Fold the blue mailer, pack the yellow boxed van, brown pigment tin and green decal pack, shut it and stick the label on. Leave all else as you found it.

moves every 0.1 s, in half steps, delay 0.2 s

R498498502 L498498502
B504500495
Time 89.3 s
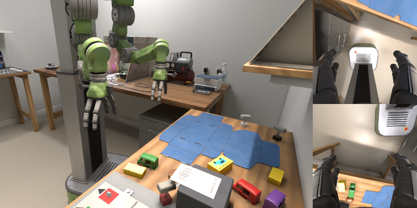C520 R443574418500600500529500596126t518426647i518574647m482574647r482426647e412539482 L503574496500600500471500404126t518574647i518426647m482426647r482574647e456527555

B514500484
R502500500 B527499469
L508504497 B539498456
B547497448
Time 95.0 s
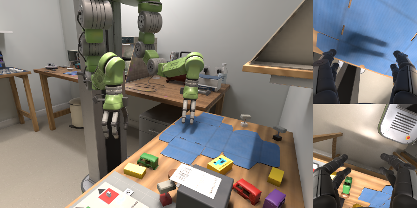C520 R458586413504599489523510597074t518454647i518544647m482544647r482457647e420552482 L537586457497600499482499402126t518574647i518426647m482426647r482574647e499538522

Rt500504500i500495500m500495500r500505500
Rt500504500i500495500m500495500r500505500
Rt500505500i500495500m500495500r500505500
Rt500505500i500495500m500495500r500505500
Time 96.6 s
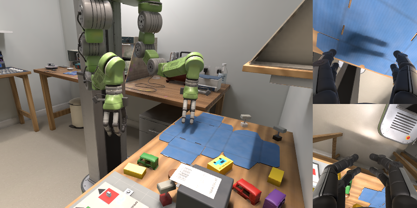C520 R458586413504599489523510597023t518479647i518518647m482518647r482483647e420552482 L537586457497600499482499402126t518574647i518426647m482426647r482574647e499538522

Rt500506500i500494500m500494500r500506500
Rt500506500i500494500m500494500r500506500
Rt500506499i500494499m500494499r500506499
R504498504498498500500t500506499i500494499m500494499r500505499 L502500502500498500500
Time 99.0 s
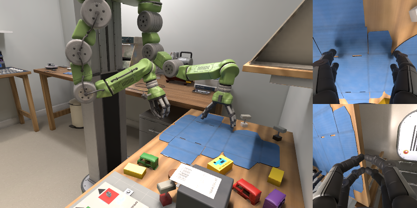C520 R508591466537589474429545554000t518493647i518505646m482506647r482494647e417558453 L577593458493599492580501441126t518574647i518426647m482426647r482574647e522538513

Rm500496497
Ri500496498
R498498500t500503499m500496498r500504498
hold
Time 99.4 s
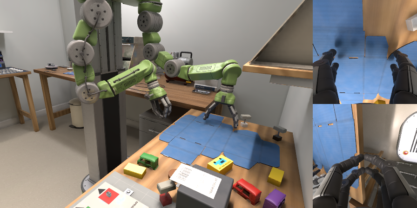C520 R510592469539589474426546549000t518492646i518505646m482507646r482494647e419558453 L579593459493599492583501445126t518574647i518426647m482426647r482574647e524538512

R500504500498500496500r500504498 L500508500
R502514500495500490500 L500520500
R504520500493500488500 L498526502
R502520500493500488500 L498522502
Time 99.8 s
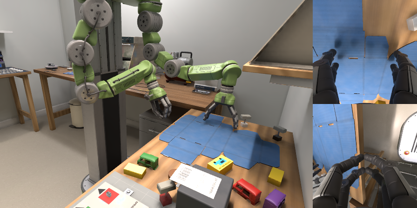C520 R510593469541587473427549548000t518492646i518505646m482507646r482494646e419558453 L579595458493599492583501445126t518574647i518426647m482426647r482574647e524538512

R502518500493500490500 L494512504
R500516500495500492500 L487504509
R500516500498500494500 L479504514
R500514500498500496500t500502499 L477504516
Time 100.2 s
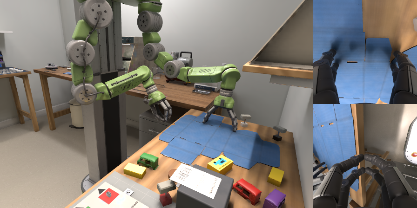C520 R511597469547583469431556546000t518492646i518505646m482507646r482494646e416558450 L579598459493599492583501445126t518574647i518426647m482426647r482574647e523540513

R500512500498500496500m500496498 L477504514
R500512500498500496500r500503498 L477504514
R500514500498500496500 L481498511
R500514502498500496500 L490486507
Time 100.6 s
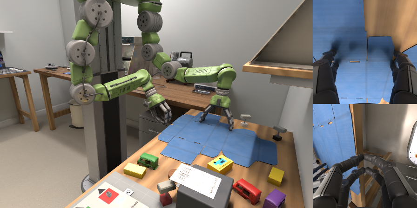C520 R511600468549581467433559545000t518492646i518505646m482507646r482494646e415558449 L575598462493599492583501445126t518574646i518426647m482426647r482574647e520541515

R498512502498500496500 L493484492504498496500
R498512500498500496500 L486494471513494489500
R500514498498498496500 L484508467515494487500
R500514500498498496500 L491518483508496493500
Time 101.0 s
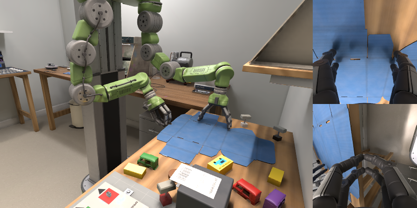C520 R512603468551579466435562543000t518492646i518505646m482507646r482494646e415558448 L573597461496600494584501446126t518574646i518426647m482426647r482574647e518542516

R498510500498500496500 L498516498
R498504502 L498508502
hold
hold
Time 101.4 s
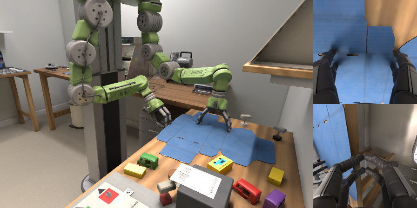C520 R512606468554577465436564542000t518492646i518505646m482507646r482494646e414558447 L571599458500600500585500448126t518574647i518425646m482425646r482574647e517542512

hold
R507500487 L498512502i500501501m500502501
R513498479 L498516504i500502501
R509490485500500498500
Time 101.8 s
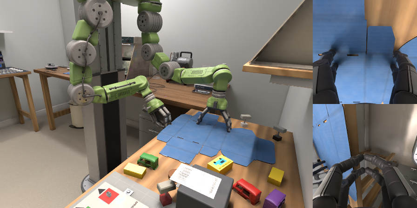C520 R512606468554577465436564542000t518492646i518505646m482507646r482494646e414558447 L571599458500600500585500448126t518574647i518425646m482425646r482574647e517542512

R506482494498500496500m500496498 L496516504
R506476496i500497498
R508474497498500496500 Li500503501m500503501
R512472495t500507497i500490495m500488495r500507496
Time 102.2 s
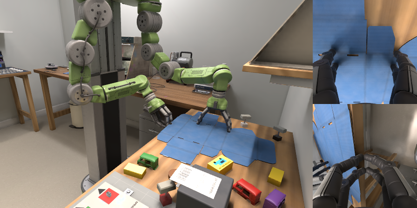C520 R513603465555575464437566541000t518492646i518505646m482508646r482496645e413558448 L571599457500600500586500448126t519574646i518425646m482425646r482574646e517542512

R515470491t500516491i500476486m500474485r500521487
R519470491500496500500t500524485i500464474m500462473r500532476 Li500503501
R519472491500492500500t500524485i500463474m500461473r500532477
R521470490500494502500 Lt499498501r500498501
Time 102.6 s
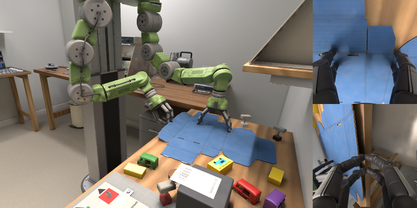C520 R515598464556575464437566541000t519495644i518505646m482508646r482499643e413558449 L571599457500600500586500449126t519575646i518426646m482426646r482575646e517542512

R525468490504498506500
R529468488509500517500i500462473m500460473r500531478 Lr500497501
R533470486514500527500
R535474483516500531500r500532478 Li500501501m500500501
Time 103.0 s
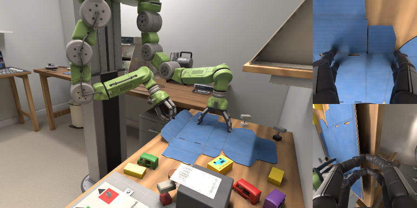C520 R518592462554578468433562540000t519497644i518506646m482508646r482499643e414558452 L571599457500600500586500449126t518574647i518427647m482427647r482576646e518541512

R537478483518498533500 Lr500497502
R539484481518498531500m500459472 Lm500499500
R537490481516500527500t500522487 Li500500501
R525496488509500517500 Li500500501r500497501
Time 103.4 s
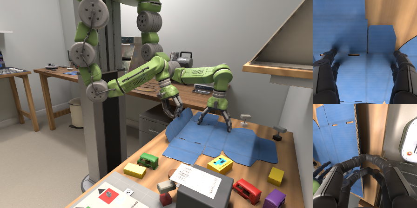C520 R524586458535592480421540547000t519497644i518506646m482508647r482500643e430559459 L571599457499600500586500449126t518574647i518427647m482428648r482575647e518541512

R510502495503500508500 Li500501500m500499499
R502504500i500462473 Li500501499
Lm500499500
R500500498 Lt500497500i500503500m500502500r500496500
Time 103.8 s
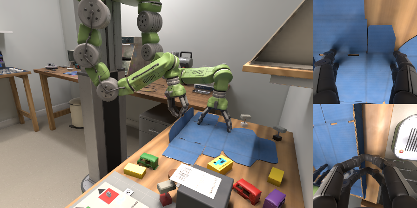C520 R528585457526596485418530549000t519496645i518505646m482508647r482500643e442557461 L572599457500600500586500449126t518574647i518426647m482427647r482574647e518541512

R493480482t500523485 Lt500492500i500508500m500508500r500491500
R491462463498500498500 L492510507t500488500i500513501m500512500r500488500
R511472435r500533477 L483476509t500486501i500515501m500514501r500486501
R534494413500500502500 L471436510t500488501i500516502m500515502r500486501
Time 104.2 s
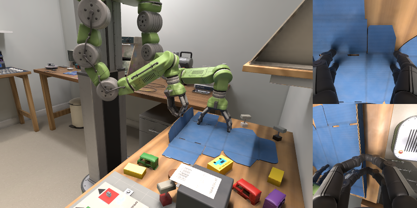C520 R527582454526596485418530549000t519496645i518505646m482508647r482499644e442556460 L571599457500600499586500449126t518572646i518427645m482428645r482572646e517542512

R547504404502500504500 L463410511498500496500t500506500i500513500m500513500r500487500
R550510408502500504500 L455412515497500492500i500512500m500512500r500488500
R556518416500502502500 L444434524493500484500i500512500m500511500r500488500
R565528423500504502500 L432458531486500477500i500512500m500512500r500488500
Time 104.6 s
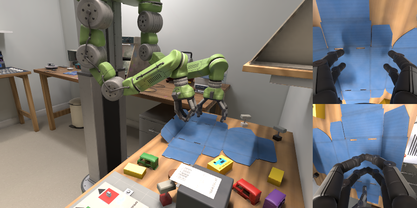C520 R534581435524596486417528549000t519496645i518505646m482508647r482499644e449555457 L565585460502600498586497448102t518565647i518447647m482446647r482554647e513540515

R569536433500504502500t500518490i500469481m500466479r500526484 L428482535484500473500i500512500m500512500r500488500
R574542439500504502500t500511494i500478488m500475486r500517490 L432496535484500473500i500512500m500512500r500488500
R578544440500504500500t500504498i500488495m500485493r500507496 L434502537484500471500i500512500m500512500r500488500
R572540445500504500500t500498500i500496499m500494497r500499500 L436502535484500471500i500512500m500512500r500488500
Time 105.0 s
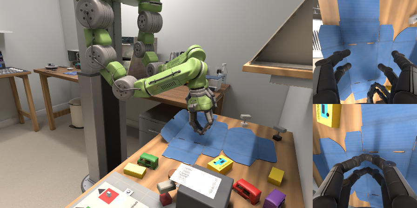C520 R548588418521597487418524551000t519496645i518505646m482508648r482499644e464552450 L552578466520597488583476450093t518570647i518461647m482460647r482540647e498545528

R544524467i500497499 L436502535484500471500i500511500m500512500r500489500
Ri500497498m500495497 L434504535484500471500t500476501i500514496m500514496r500486496
R498500504r500502499 L432504535482500471500t500487500i500501500m500502500r500498500
L436508533482500473500t500487499i500500501m500500501r500500501
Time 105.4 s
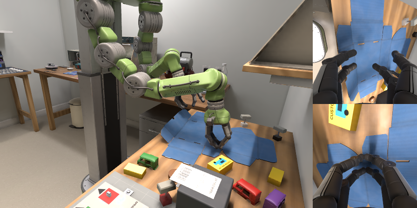C520 R560595408519597487419523553000t519492646i518505647m482508647r482495645e477546443 L539578473541588476575452455078t518569647i518475647m482474647r482526647e483551550

L449526516486500479500t500491499
L466542498491500485500t500486500
L482532495t500486500
Lt500488500
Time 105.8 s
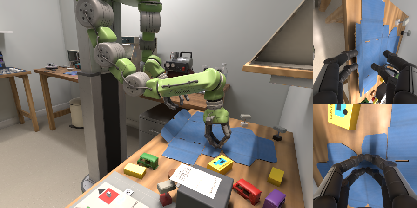C520 R560595408520597487419524553000t519492645i518506646m482507647r482495645e476546443 L527581478556576466565434462055t518548647i518477647m482476647r482523647e482550573

Lt500488500
Ri500496499 L496498502500502500500t500488500
Lt500495499i500508498m500509498r500491498
Rm500496498r500502499 Lt500486495i500523491m500523491r500477491
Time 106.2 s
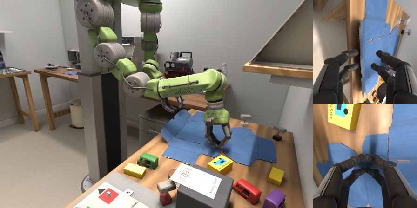C520 R560595408520597487419524553000t519492645i518506646m482507647r482495645e476546443 L526584478558574466564433462038t518531647i518477647m482477647r482523647e485550575

L498502498500498498500t500496500i500498500m500499500r500501500
L496514494495496488500
L493526492489494481500i500487504m500487504r500513504
L493530490486494479500
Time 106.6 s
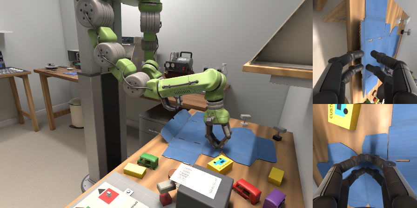C520 R560595408520597487419524553000t519492646i518505646m482507646r482494645e476546443 L526585478559573465563432463019t518521645i518486644m482486644r482514644e485550575

L497528490489494481500
L505522490493498488500
L513518491
L517516491
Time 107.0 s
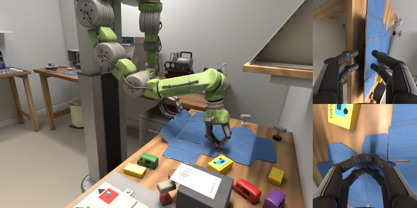C520 R560595408520597487419524553000t519492646i518505646m482507646r482494645e476546443 L526591475570560462553420472029t518523647i518478646m482478646r482522646e491551575

L515514491
L508508495
hold
Rt500502499
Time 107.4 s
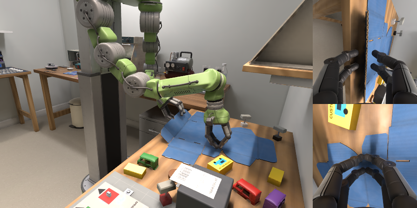C520 R560595408520597487419524553000t519492646i518505646m482507646r482494645e476546443 L530594473570560462553420472030t518523647i518477646m482478646r482523646e489553574

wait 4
L498498500
hold
hold
Lt500497500i500502500m500502500r500498500
Lt500495500i500505500m500505500r500495500
Lt500495500
Lt500495500i500505500m500505500r500495500
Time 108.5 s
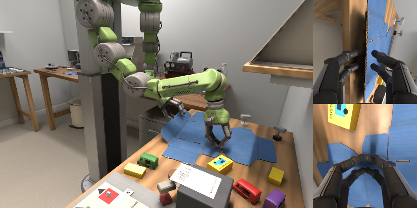C520 R560595408520597487419524553000t519492645i518505646m482507646r482494645e476546443 L530594473570560462553420472027t518521647i518478646m482478646r482522646e488553574

L498500500t500495500i500505500m500505500r500495500
L502500500t500495500i500505500m500505500r500495500
R502502498504500506500 L514496503502504502500t500495500i500505500m500505500r500495500
R506506496509500513500i500496498 L525492508504510506500t500495500i500505500m500505500r500495500
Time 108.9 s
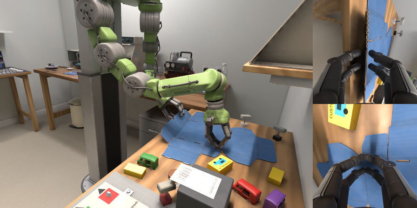C520 R560595408520597487419524553000t519492645i518505646m482507646r482494645e476546443 L530594473570560462553420472014t518515647i518484646m482485647r482515646e488553574

R510508493511500517500 L529492512502512504500t500495500i500505500m500505500r500495500
R512512493511500517500 L527492514502512502500t500495500i500499500m500505500r500495500
R508516495511500517500 L517486509504506506500t500495500i500499500m500505500r500495500
R502516498509500515500 L508478501507502510500i500498500m500503500r500495500
